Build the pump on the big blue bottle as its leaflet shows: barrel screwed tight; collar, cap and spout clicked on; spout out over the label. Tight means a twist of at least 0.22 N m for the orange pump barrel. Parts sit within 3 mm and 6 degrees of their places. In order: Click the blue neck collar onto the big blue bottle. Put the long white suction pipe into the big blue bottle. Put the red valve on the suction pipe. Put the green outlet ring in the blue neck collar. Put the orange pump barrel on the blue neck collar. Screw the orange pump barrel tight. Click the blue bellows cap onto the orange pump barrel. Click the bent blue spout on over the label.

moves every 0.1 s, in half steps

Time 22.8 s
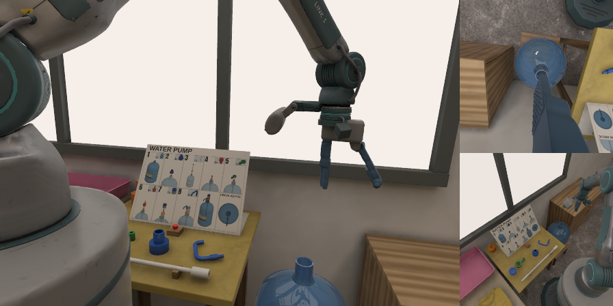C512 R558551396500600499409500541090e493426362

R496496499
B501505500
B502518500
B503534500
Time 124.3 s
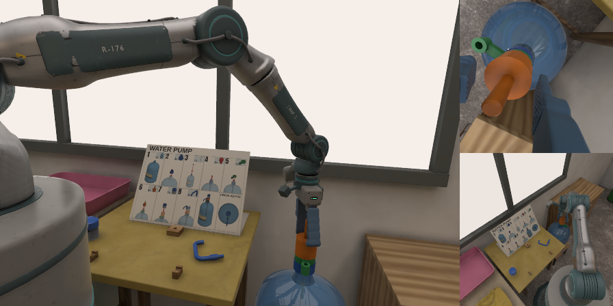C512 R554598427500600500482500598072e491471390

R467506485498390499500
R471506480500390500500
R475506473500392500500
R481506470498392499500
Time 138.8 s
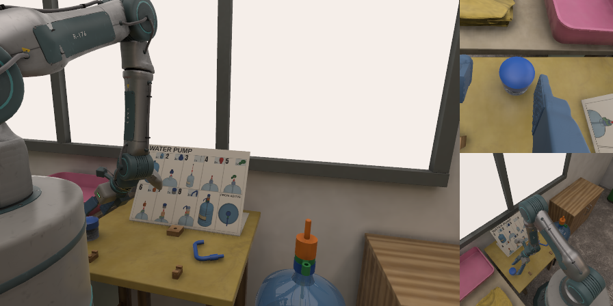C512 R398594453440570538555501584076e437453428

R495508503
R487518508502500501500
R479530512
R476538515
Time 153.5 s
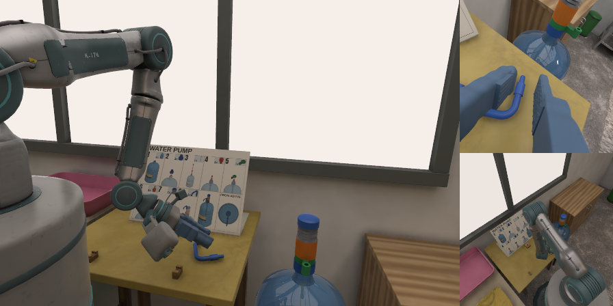C512 R488601418582557511519492402027e444472432

R496528501
R504512499500498500500
hold
hold
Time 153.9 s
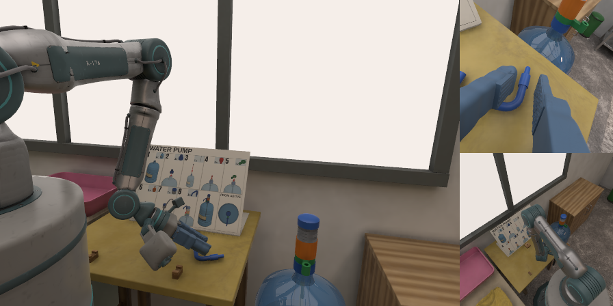C512 R488605418582556512521491403027e444477433

R500498500
R502500501
R508506503
R515514505
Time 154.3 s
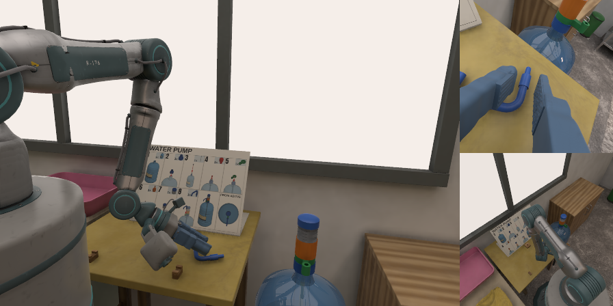C512 R488606419582556512521491403027e445478433

R521522505
R524526504
R520524503
R514516503
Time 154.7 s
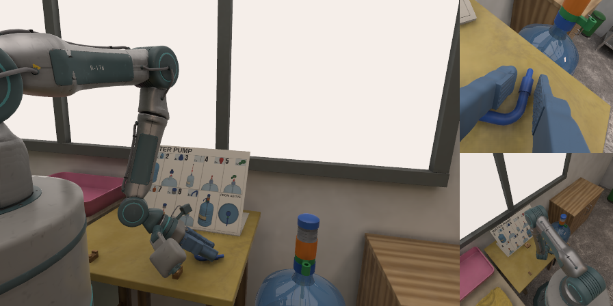C512 R493611420582556512520491402027e450482431

R507508504
R503504503
hold
hold
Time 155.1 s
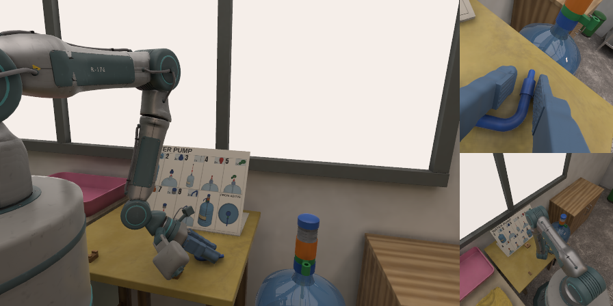C512 R494613420582556512521491403027e451484431

R500500500501500503490
R500500500502500501490
R500500500500500500483
hold
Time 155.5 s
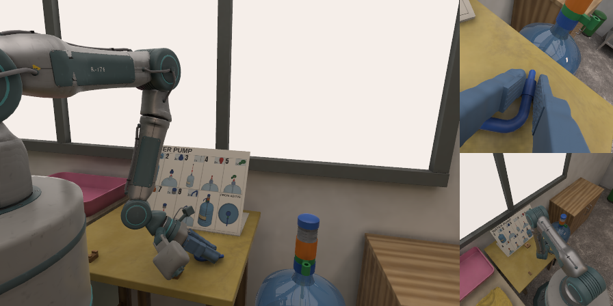C512 R494613421581557512521491403015e451483431

hold
hold
R500500500502500501493
hold
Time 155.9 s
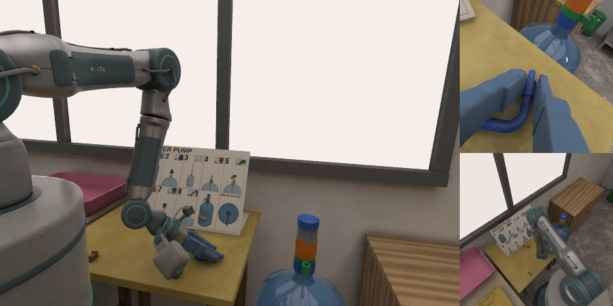C512 R494613421581557512520492402015e451483431

hold
R500494500500500500500
R500486500
R501466498502502501500
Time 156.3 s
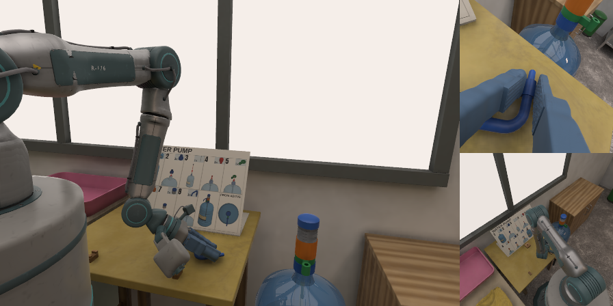C512 R494611421581557512521492402015e451482431

R501446496506504500500
R508430496520518503500
R513428494535532508500
R520438492544540508500
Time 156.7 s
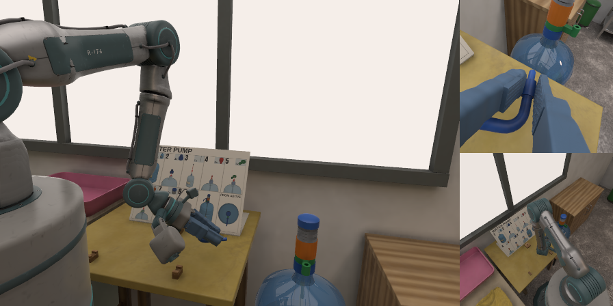C512 R496597420581558510505510401015e451468428

R522454491545540509500
R527470490546542507500
R530478491546544507500
R535484491546544507500
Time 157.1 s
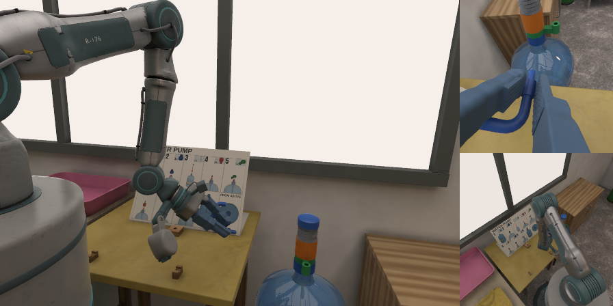C512 R503592419580560504473542413015e454459422

R535486489546544507500
R534490488544544507500
R535492491544544507500
R535494491545544505500
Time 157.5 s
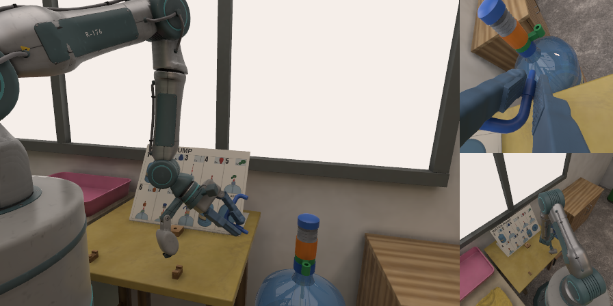C512 R510590417577564499446564444015e459454417

R534496488545544505500
R535494489545544505500
R535494489543544504500
R535496489544546502500
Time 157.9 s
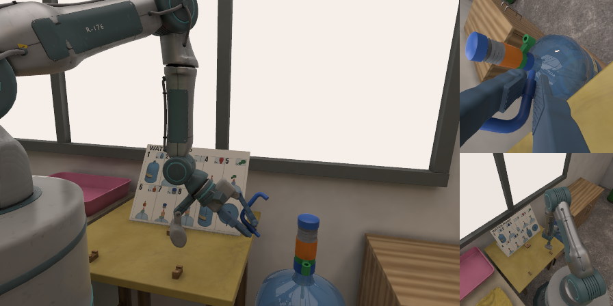C512 R518590414574567495433573487015e464452411

R533498490544546502500
R535498491544546500500
R535496491544546500500
R535496491544546500500
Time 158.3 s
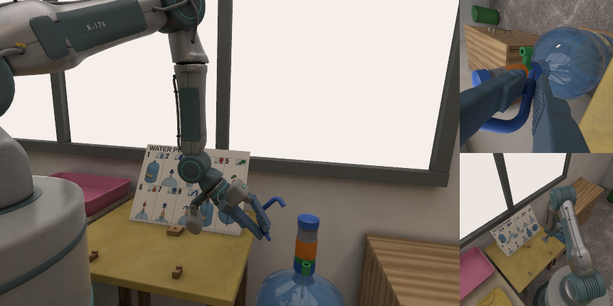C512 R526590413571570492436569534015e468451407

R533498490544546502500
R535498491544546502500
R535498491542546500500
R535498491542546500500
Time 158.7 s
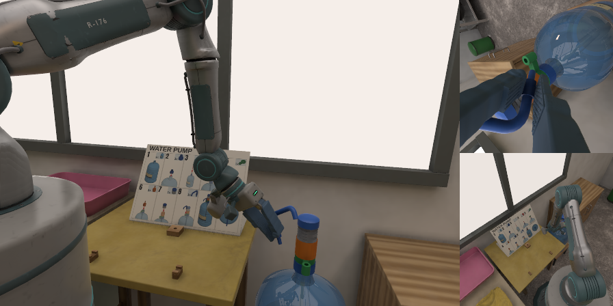C512 R534590411567574490454551573015e472450402

R533500490542546500500
R535500491542546500500
R535502491542548500500
R539504490542548500500
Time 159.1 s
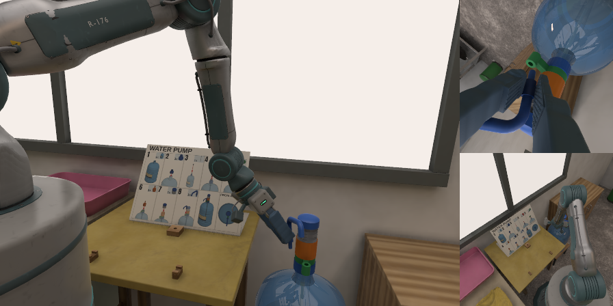C512 R542591409563577491485524596015e477451397

R542506489540546499500
R544514488534540499500
R542522489526532498500
R530524493515520499500
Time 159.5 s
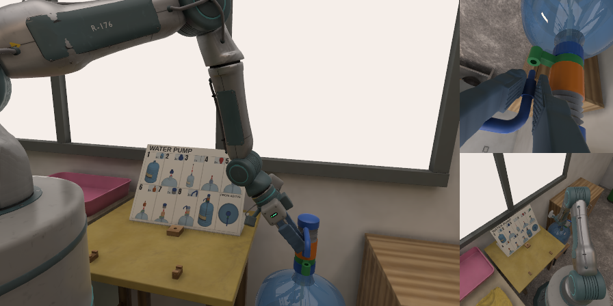C512 R551596407561579491512502599015e482455393

R512522496507510498500
R501510496
R497502497
hold
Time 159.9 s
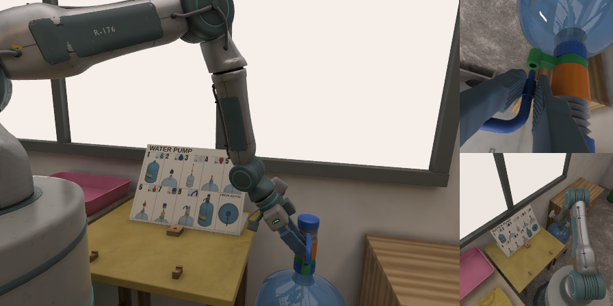C512 R552598407561579491515500599015e484458393

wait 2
R498498499502500501500
R497500497
R497502495504498499500
R497502497
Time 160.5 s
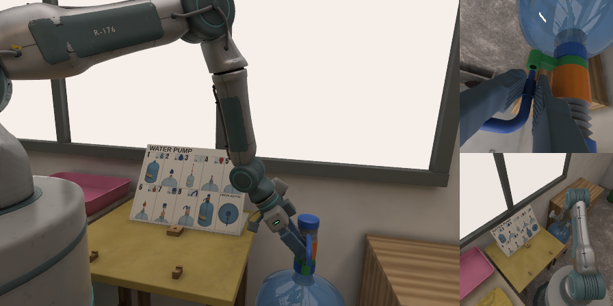C512 R552599406561579493514498599015e484458392

R497504497
R496506499
R498508499
R498506499
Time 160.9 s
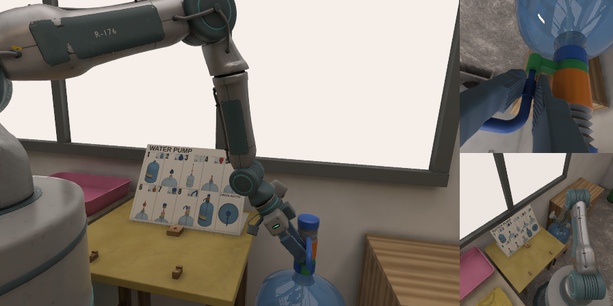C512 R552601406561579493514498599015e485460393

R498506499
R496506499
R496508499
R498508499
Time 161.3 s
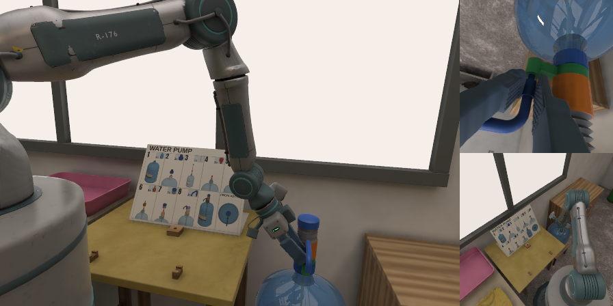C512 R552603406561579493514498599015e486462393

R498508499
R498506499
hold
hold
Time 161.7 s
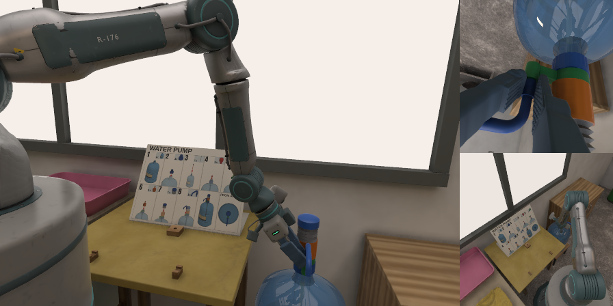C512 R552605406561579493514498599015e486463393

hold
R497500497
R497504497
R497506497
R497508497500498500500
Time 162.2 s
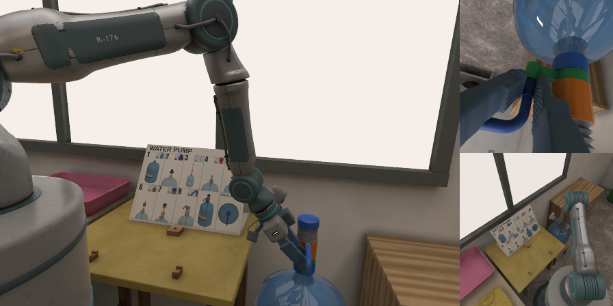C512 R552605406562578493514498599015e486464393

R497512497
R497514497
hold
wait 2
R496508499
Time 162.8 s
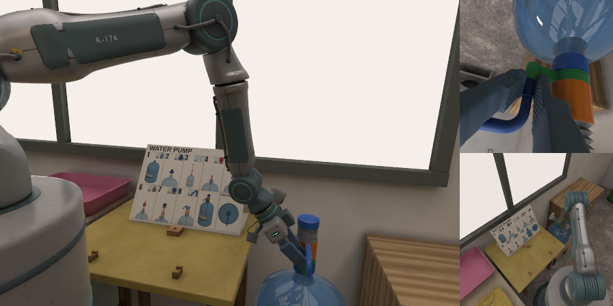C512 R552605406562578494513497599015e486464393

R496506499
R496504499499500502510
R496504499499500502509
hold
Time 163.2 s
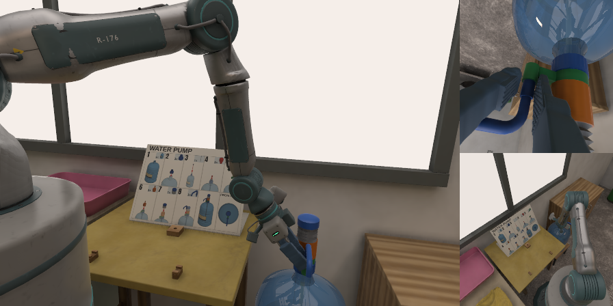C512 R552605407561579494513497599024e486464393

hold
hold
R498496499
R497494501
R497492501
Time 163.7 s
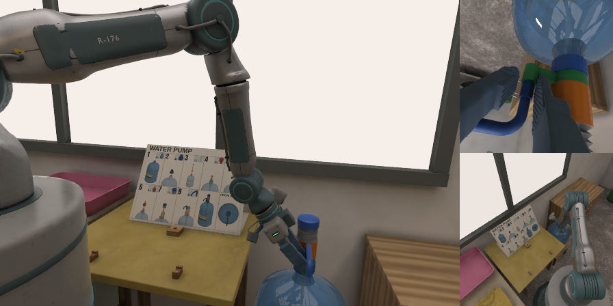C512 R552605407561579494513498599024e486464393

R497494501
hold
hold
R496492499
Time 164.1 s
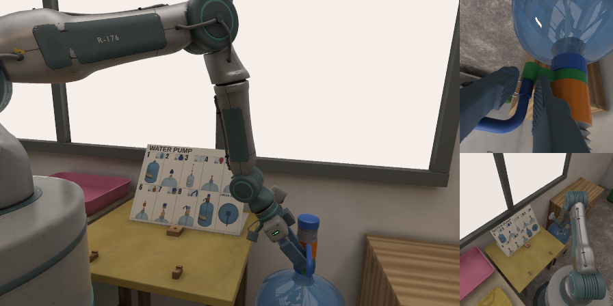C512 R552605407561579494513498599024e486464394

R492484499
R485472499
R478460501
R470442502
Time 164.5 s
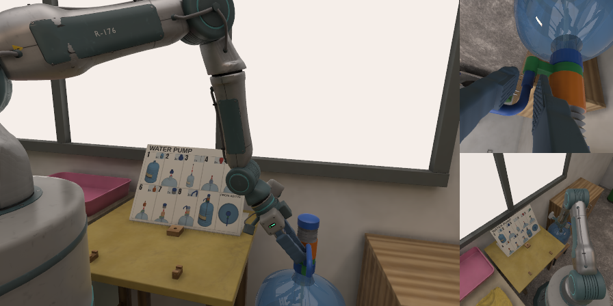C512 R549599407561579494513498599024e484459393

R459430503
R440426503
R422432505
R422444507
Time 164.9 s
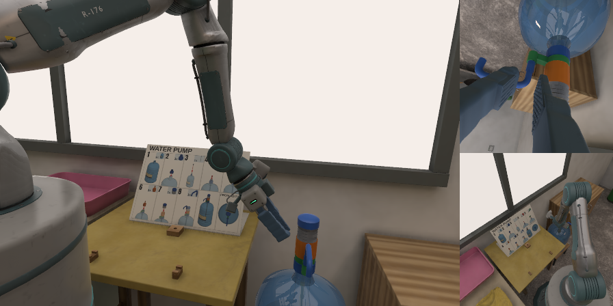C512 R536584409561579494512497599024e475444394

R432456507
R453472503
R468482500
R484492499
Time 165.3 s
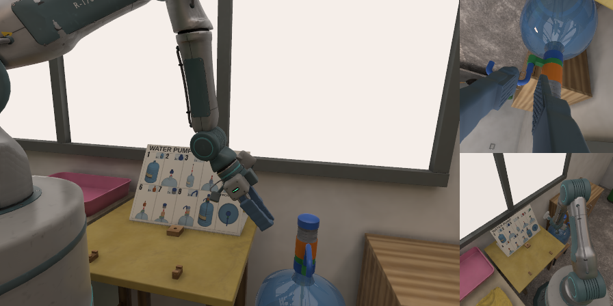C512 R527579409561579494513498599024e468437395

R494494500
hold
hold
hold
